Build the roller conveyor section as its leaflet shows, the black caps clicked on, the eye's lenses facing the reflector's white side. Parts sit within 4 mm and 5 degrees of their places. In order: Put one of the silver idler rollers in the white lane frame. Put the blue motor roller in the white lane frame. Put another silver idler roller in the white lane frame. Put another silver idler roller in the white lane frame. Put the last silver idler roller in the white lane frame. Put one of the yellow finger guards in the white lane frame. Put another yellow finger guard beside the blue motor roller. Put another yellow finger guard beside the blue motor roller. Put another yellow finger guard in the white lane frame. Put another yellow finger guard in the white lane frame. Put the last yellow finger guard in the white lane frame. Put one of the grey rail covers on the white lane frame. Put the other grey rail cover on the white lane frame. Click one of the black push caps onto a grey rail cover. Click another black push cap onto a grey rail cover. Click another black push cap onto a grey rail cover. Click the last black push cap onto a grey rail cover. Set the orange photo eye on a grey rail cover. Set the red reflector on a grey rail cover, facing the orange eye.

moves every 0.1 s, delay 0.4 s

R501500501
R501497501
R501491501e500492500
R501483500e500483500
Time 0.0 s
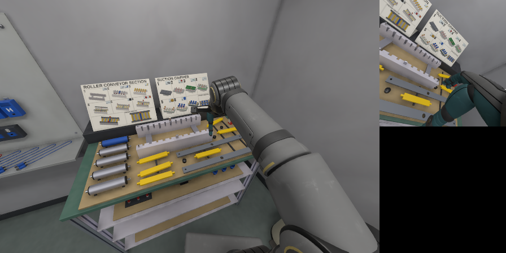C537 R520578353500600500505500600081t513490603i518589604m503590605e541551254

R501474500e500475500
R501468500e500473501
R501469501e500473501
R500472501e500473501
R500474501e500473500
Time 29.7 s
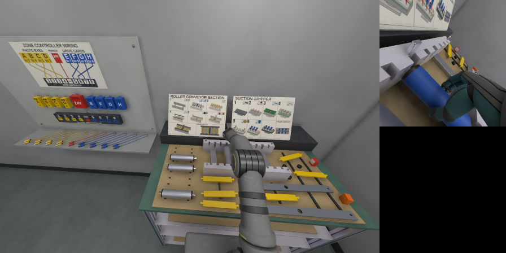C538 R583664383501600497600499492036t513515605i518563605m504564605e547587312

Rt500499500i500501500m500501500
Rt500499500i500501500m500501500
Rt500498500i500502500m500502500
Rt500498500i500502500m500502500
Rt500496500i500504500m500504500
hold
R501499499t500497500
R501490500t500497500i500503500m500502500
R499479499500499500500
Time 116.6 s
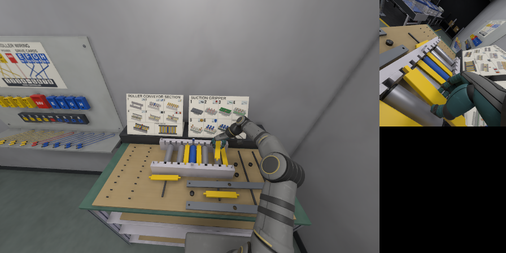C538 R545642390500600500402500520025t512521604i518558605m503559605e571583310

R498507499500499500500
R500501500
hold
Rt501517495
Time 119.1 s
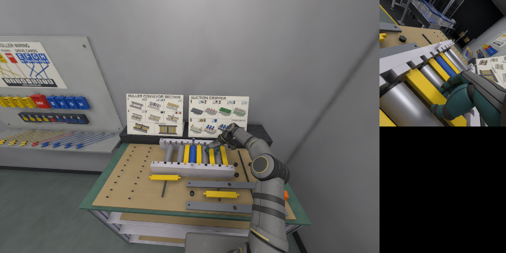C538 R538657388500600499400500503025t513521604i518559605m503559605e568591315

R500498500t500503500i500498500m500499500
R500497500t500499500i500501500m500501500
R500495500
R501491500i500501500m500501500
R501485500t500499500i500501500m500502500
R501476500t500495500i500505500m500505500
R500468499t500493500i500506500m500505500
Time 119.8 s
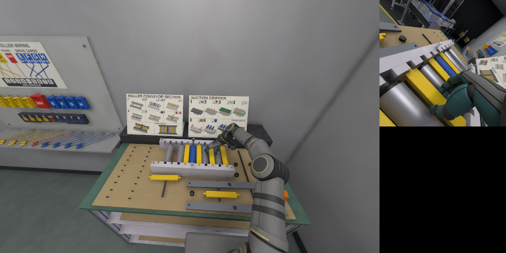C538 R537656388500600499400500503027t513520605i518559606m503559605e568591315

R500463499t500495500i500504500m500503500
R500464499
R500476500
R500488500
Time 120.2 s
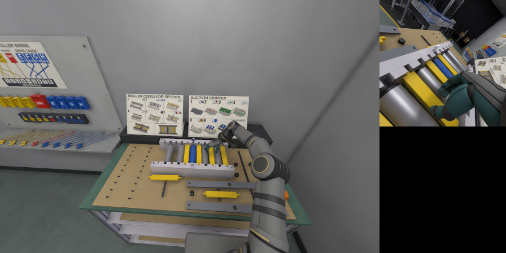C538 R538651388500600499400500503033t513517605i518563606m503563605e567588314

R500497500
hold
hold
hold
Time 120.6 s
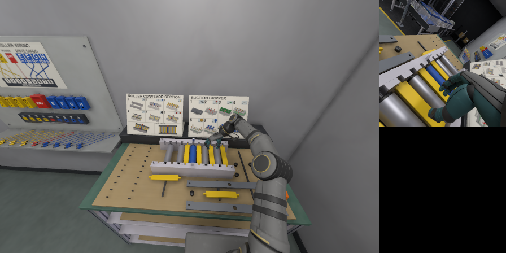C538 R538640388500600499400500503039t513513605i518565606m503565605e566586313

B500507500
B500518500
B499533500
B499545499
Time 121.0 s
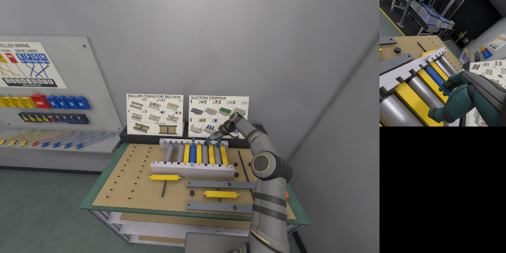C538 R537640388500600499400500503039t513513605i518565606m503565605e566586313

B499556499
B499563499
B498567500
B498568499
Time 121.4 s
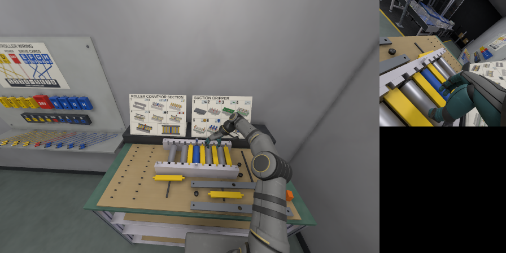C537 R533639383500600499400500503039t513513605i518565606m503565605e562585308

B498566499
B499560499
B499552500
B499541500
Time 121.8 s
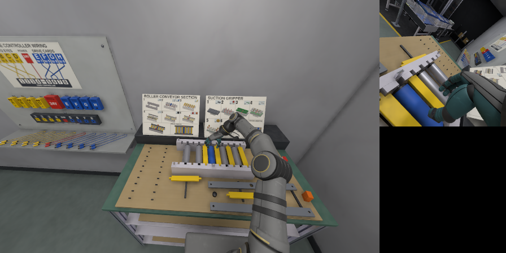C537 R528638385500600499400500503039t513513605i518565606m503565605e556584310

B499528500
B500514500
hold
hold
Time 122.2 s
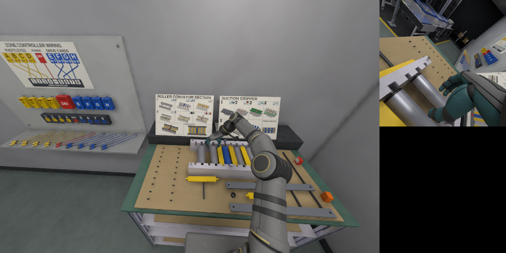C537 R529640388500600499400500502039t513513605i518565606m503565605e560586313

hold
hold
hold
hold
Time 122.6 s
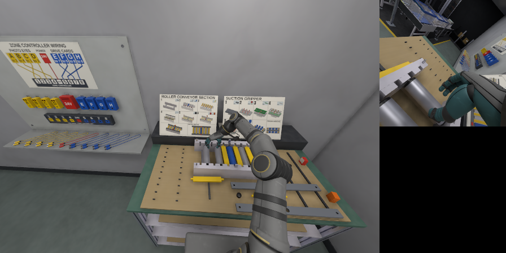C537 R535639388500600499400500501039t513513605i518565606m503565605e564585313

R506497495500503500500
R511494490500507500500t500499500i500501500m500501500
R519493484500512500500
R524494480499515500500
R530497475499519500500
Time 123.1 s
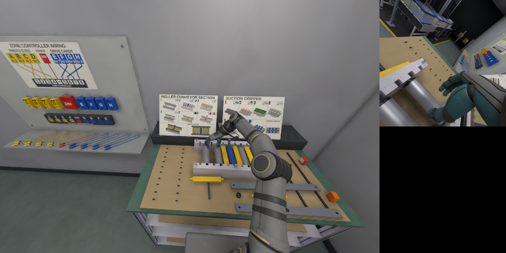C537 R534639388500600499400500501039t513513605i518565606m503565605e563585313

R534499472498521501500
R536500469498523501500
R537501469498523501500
R537502469499523500500
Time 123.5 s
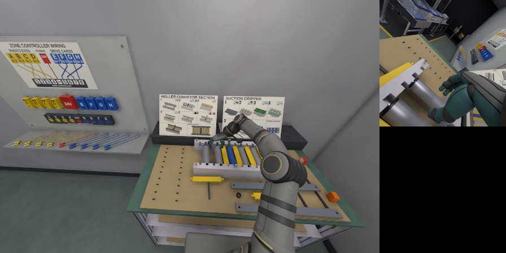C537 R539638384500600499401500513040t513513605i518566606m503566605e567578307

R537502470499523500500
R536503470499523501500
R536504470499523501500
R536505469499523501500
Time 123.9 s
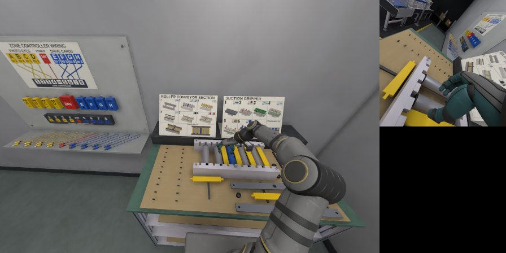C537 R551637370499600497408500540041t513513605i518566606m503566605e570568289

R537506469499523501500
R537507469498523501500
R537508470498524501500
R537509470499524501500
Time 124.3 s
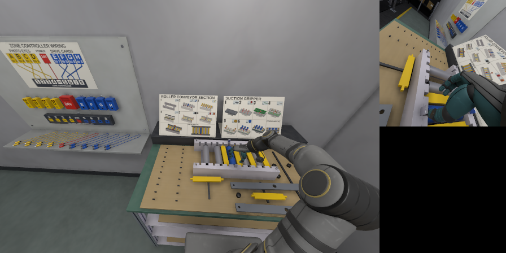C537 R563638361497600497424499565041t513513605i518566606m503566605e567560279

R536510470499523501500
R537512469499523501500
R536514470499523501500
R536517470499523501500
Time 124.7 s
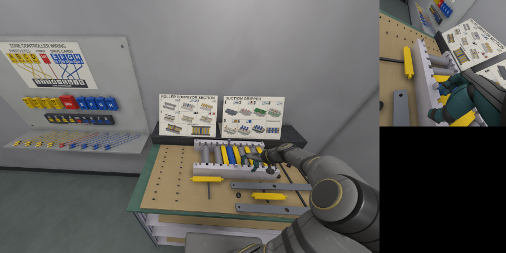C537 R575640350495600497445500583041t513513605i518566606m503566605e563556271

R535519471500522500500
R531523474500520500500
R526526478500517500500
R518527485499512501500
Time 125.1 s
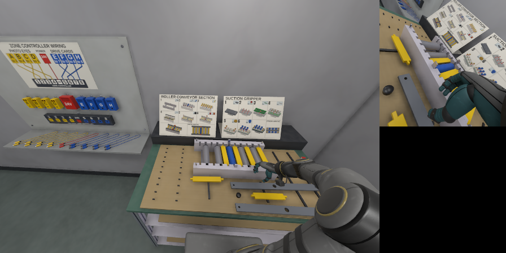C537 R588644340493600498470500595041t513513605i518566606m503566605e561554266

R512524491499507500500
R505516496
hold
hold
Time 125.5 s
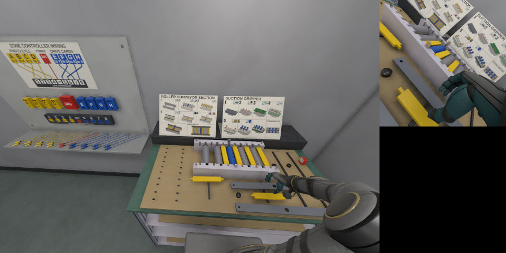C537 R600652329492600500493499600041t513513605i518566606m503566605e565556262

R500500501500500500500
hold
R500501501
R500507501
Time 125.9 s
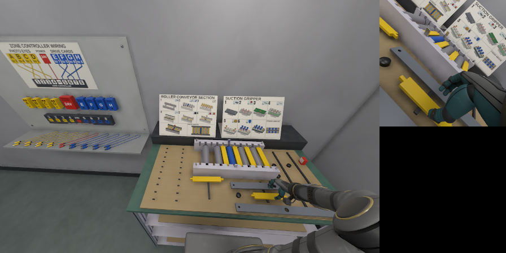C537 R603659326492600500499500600041t513513605i518566606m503566605e570557262

R500514501
R500521501
R500523501
R500522500
R500517500t500503500i500497500m500497500
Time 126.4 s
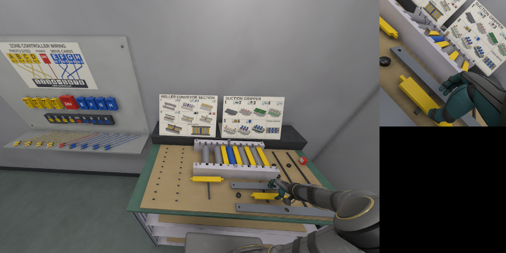C537 R603659326492600500499500600041t513513605i518566606m503566605e570558262

R500510501t500505500m500498500
R500504503t500502500
Rt500505499i500496499m500498499
Rt500499500i500499500m500499500
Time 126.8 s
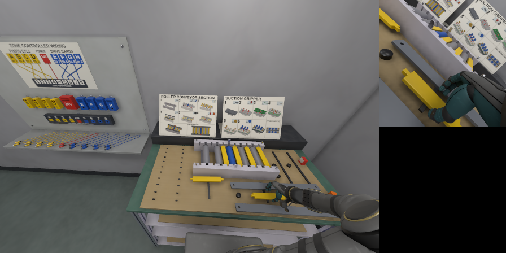C537 R603667327491600500499500600041t513513605i518566606m503566605e577561262

Rt500499500
Rt500501500i500498500m500498500
Rt500504500i500495500m500495500
Ri500494500
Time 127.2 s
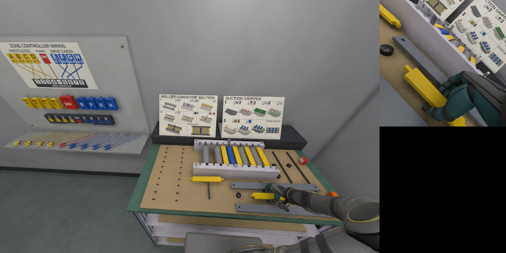C537 R603670327492600500499500600035t513516604i518563605m503564605e579563262

Rt500504500i500495500m500495500
Rt500499500i500499500m501500500
Rt500506499i500496499m500499500
Rt501513497i500493498m500497499
Rt501518496i500490497m500495498
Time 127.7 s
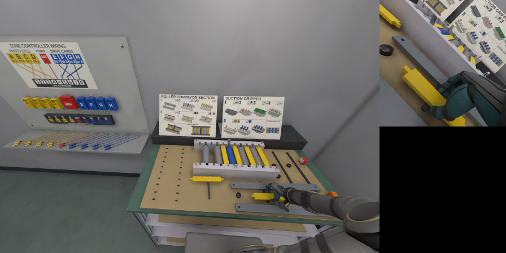C537 R603670327492600500499500600028t513518605i518558606m503559605e579563262

Rt501516496
Rt501516496i499489497m500494498
hold
hold
R500492501
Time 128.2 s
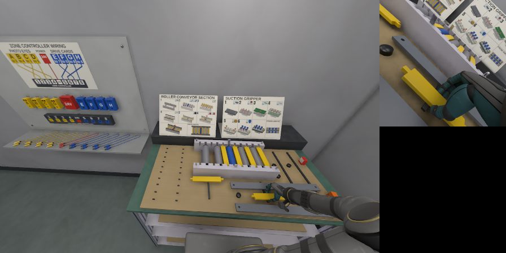C537 R603670327492600500499500600026t513520604i518558605m503559605e579563262

R499483501
R497471503500498500500
R492463505500496500500
R484457511500492500500
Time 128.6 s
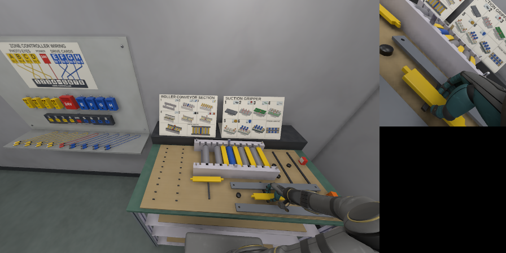C537 R603670327492600500499500600025t513520604i517557605m503558605e579563262

R475455518500488499500
R465459525500483499500
R459465529500480499500
R455473532500478500500
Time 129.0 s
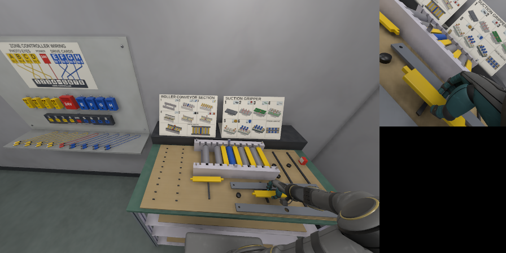C537 R602662328492600500498500600025t513520604i517557605m503558605e572559262

R454479532500477500500
R453484533501477499500
R453488532501477499500
R453492533501477499500
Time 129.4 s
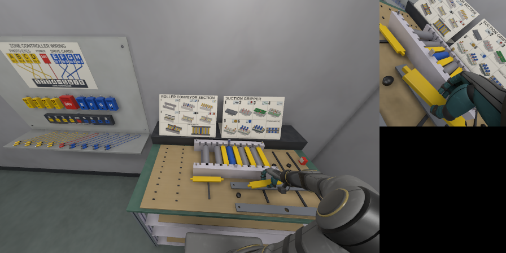C537 R591647336493600499481500598025t513520604i517557605m503558605e559554266

R454494533501477500500
R454497533501477500500e516511520
R454498532501478500500e516513524
R454500532501478499500
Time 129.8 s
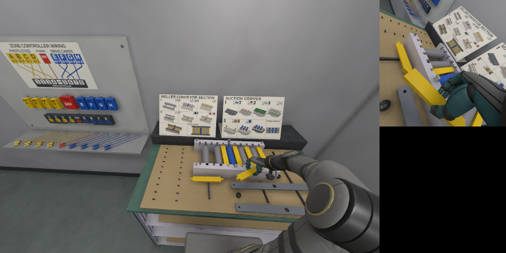C537 R574640347496600497451500587025t513520604i517557605m503558605e560555268

R454501532501478499500
R453503532501477499500
R453505532502477499500
R453506532502477500500
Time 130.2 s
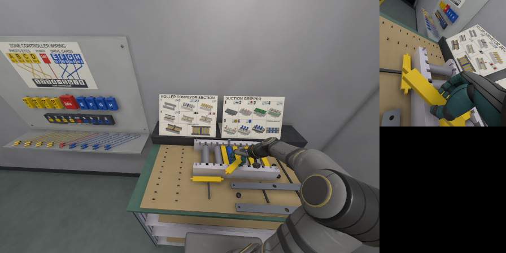C537 R557639360497600497430500572025t513520604i517557605m503558605e563558278

R454508532502478500500
R455509532502478500500
R456510530502479500500
R460511527502481500500
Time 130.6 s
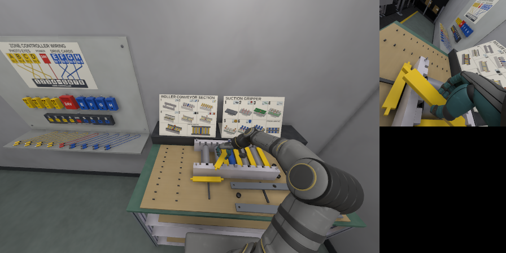C537 R543640370499600497415501553025t513520604i517557605m503558605e565563288

R466512523501484500500
R474513518501487500500
R481512513501491500500
R490508507501495500500
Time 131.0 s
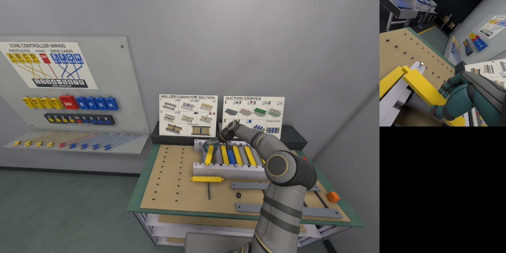C537 R527644382500600498403500526025t513520604i517557605m503558605e565575305

R496503503
hold
hold
hold
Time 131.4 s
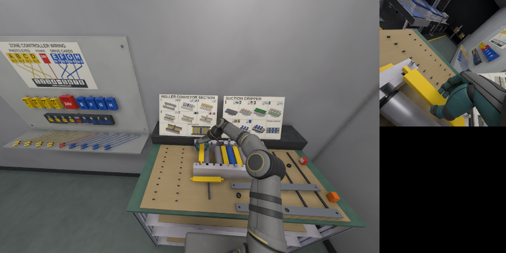C537 R517648389500600499400500509025t513520604i517557605m503558605e558586315

hold
R501499500
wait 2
R501500500500499500500
R500501500499498499500
R500503500499497499500
R500505500
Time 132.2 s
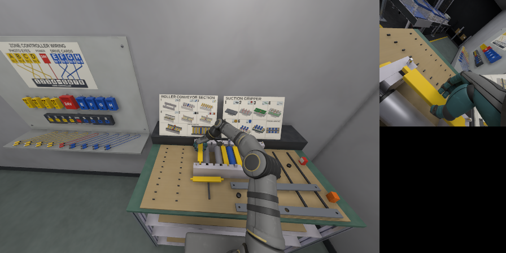C537 R516649390500600500400500507025t513520604i517557605m503558605e557587316

R500506500
R500506500
R500506500
R501506500
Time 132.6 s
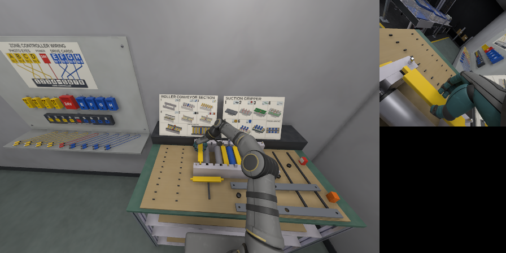C537 R515650390501600499400501504025t513520604i517557605m503558605e557589317

R501507500
R501507500
R501507500
R501506500
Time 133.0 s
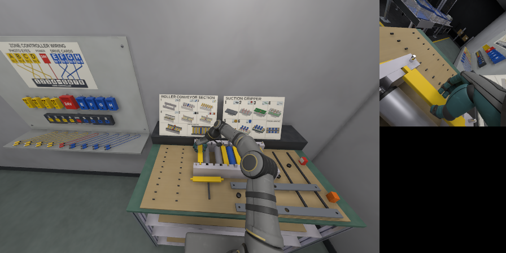C537 R515652390501600499400501504025t513520604i517557605m503558605e557589317

R501506499
hold
Rt500516495m501495499
hold
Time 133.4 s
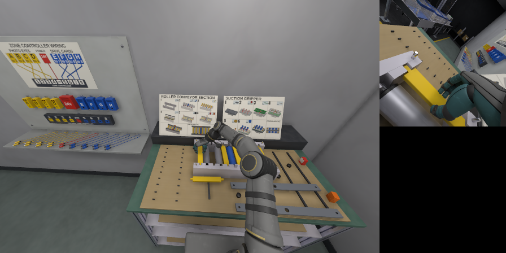C537 R515655390501600499400501504025t513520604i517557605m503558605e557591318

hold
R500499500t500511497i500492498m500496499
R500498500t500503500i500498500m500499500
R500497500t500499500i500501500m500501500
